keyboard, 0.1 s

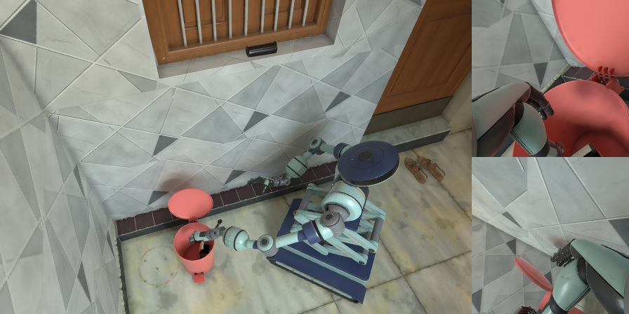R 144 1843 1170, -64 -13 -75, -76 4 64, 96, tips 15 -12 123, 21 105 124, 4 106 125, -13 107 122. L -211 1949 854, -16 99 2, 98 16 -9, 48, tips 15 -15 124, 21 -78 125, 4 -79 125, -12 -79 122. Camera 2301, 1 79 61, 100 -1 0

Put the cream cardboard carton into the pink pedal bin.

L> d5 r23 s1 z14 thumb 0 1 0 index 0 -1 0 middle 0 -1 0 ring 0 -1 0
